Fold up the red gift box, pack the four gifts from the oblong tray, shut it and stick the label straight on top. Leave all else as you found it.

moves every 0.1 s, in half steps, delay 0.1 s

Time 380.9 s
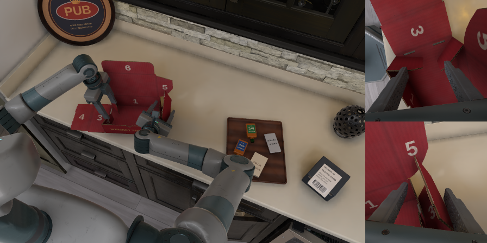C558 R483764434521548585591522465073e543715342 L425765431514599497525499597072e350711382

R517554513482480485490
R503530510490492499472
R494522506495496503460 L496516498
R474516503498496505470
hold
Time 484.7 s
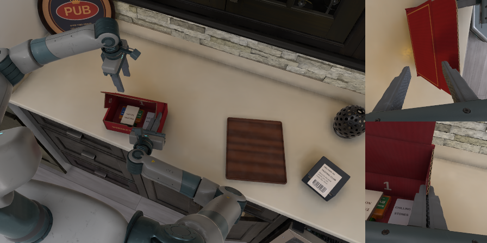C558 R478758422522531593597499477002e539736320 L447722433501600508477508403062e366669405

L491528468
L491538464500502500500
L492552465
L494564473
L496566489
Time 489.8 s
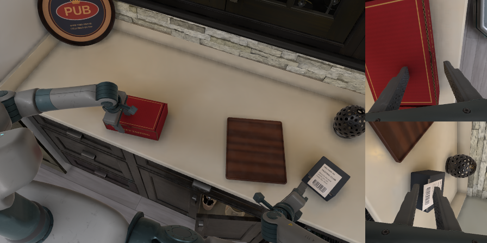C558 R610756341559554561544416532028e604661250 L442767416504598518476518405069e355701390

R541518467491498489500
hold
hold
hold
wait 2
R496496500
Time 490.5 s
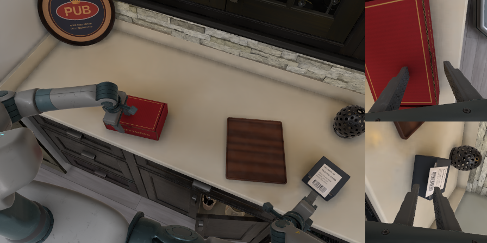C558 R617760335561553559538415537028e604660248 L442767416504598518476518405069e355701390

R494496501
R494496501
hold
hold
R509510508500502500500 L487472498
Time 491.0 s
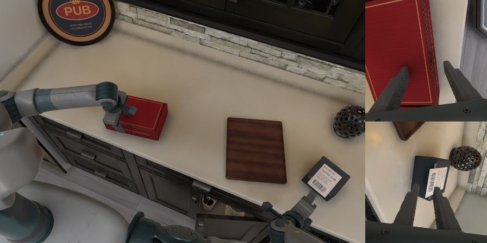C558 R617759336561553558538415537028e604660248 L442767416504598518476518405069e355701390

R522524519 L476442507497500499460
R535526529 L458426540494500497460
R539520533 L442436567484502493500
R538510534 L430452588481502490500
R532502532 L427464594479502487500
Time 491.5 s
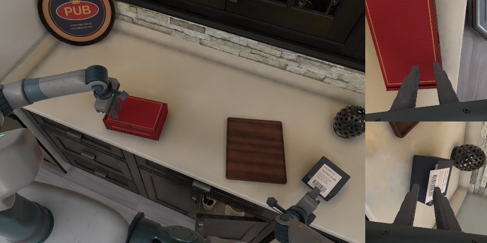C558 R623764341562553558539415537028e604664251 L434755423506599511475512404028e349695392

R522492522 L435472585482500489500
R510486510500502500472 L447476569485500490500
R504482502 L468484541
R504480502
hold
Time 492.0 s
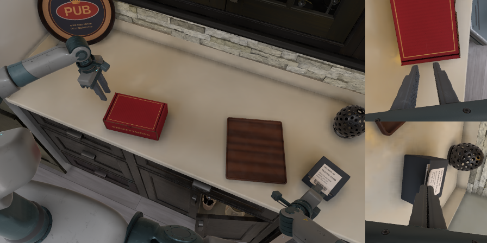C558 R627761345563553558538415536000e604664252 L422750439514599499475502403028e343687392

R503498501
hold
hold
hold
hold
hold
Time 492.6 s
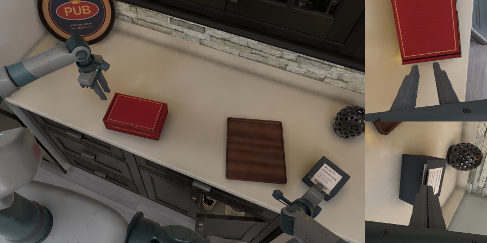C558 R627761345562553557539415536000e604663252 L423750439513599499476503403028e343687392

hold
L497498499
L496500500
hold
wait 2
R496480498
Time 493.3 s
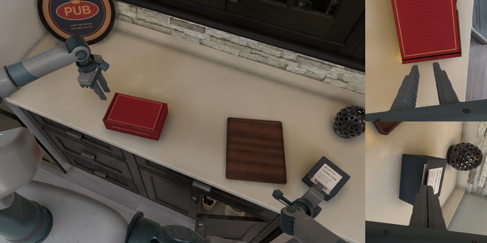C558 R627761345562553557539415536000e604663252 L422750440513599499475503403028e343687392

R495458496
R492434493
R489420493
R479402496
R465392504502498499500
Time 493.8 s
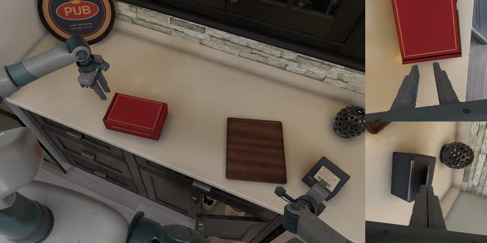C558 R626750345562553557539415536000e604657248 L422750440513599499476503403028e343687392

R429418522502494499500
R396456543500490500500
R372488558500486500500
R368498563500486500500
R365500562502488499500e505582582
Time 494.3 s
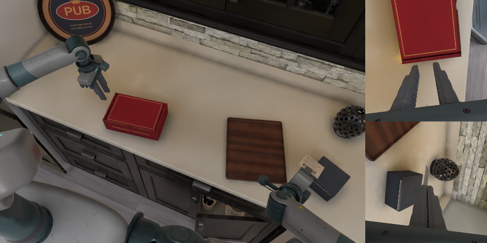C558 R607737352558553561536415539000e604655247 L422750440513599499476503403028e343687392

R364500561502488499500e500584594
R364498561501486497500
R364498561500486500500
R364500561500488500500
R364500561500488500500e467594620
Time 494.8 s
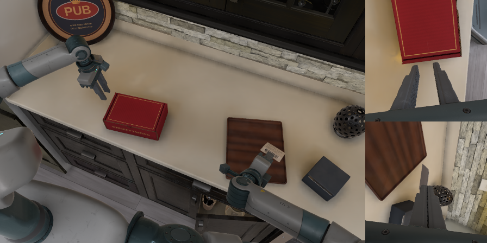C558 R576737367552553567532415542000e604674267 L422750440513599500476503403028e343687392

R365500562500488500500e456590626
R365500562500486500500e447582626
R366500560500486500500e437576625
R366500560500488500500e428572624
R366500560500488500500e419564621
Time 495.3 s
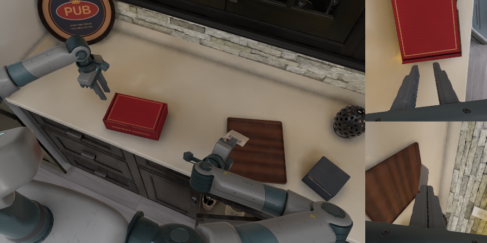C558 R546738381545553572528415545000e594694295 L422750440513599499476503403028e343688392

R364500561500488500500e412558616
R366500560500486500500e408550609
R366500560500486500500e405542604
R369500560500488500500e401534597
R367500561501488502500e398526592
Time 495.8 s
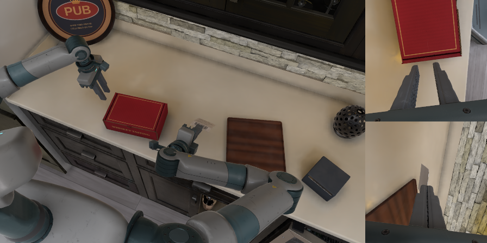C558 R516738396538553575523415548000e574707321 L422750440513599499476503403028e342688392

R368500559501488502500e398520583
R366500560500486500500e397516579
R368498559500486500500e396510572
R368500559500486500500e397506565
R368500559501486502500e397502558
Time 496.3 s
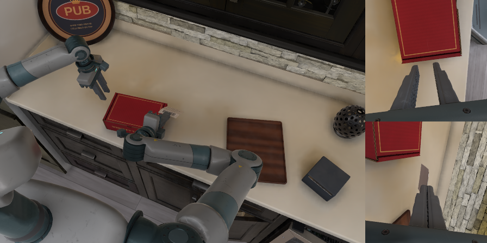C558 R485739410531553579518415550000e549712341 L422750440513599499476503403028e342687392

R368500559501486502500e397498554
R372500558501486502500e400494547
R379504555500486500500e407492539
R410522540e429500522
R444536523501494502500
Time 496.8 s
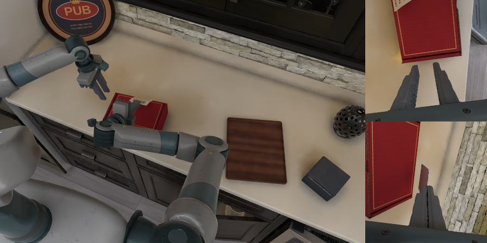C558 R456740424523553581513415552000e525712353 L422750440513599499476503403028e342687392

R479532507
R496516500
hold
hold
hold
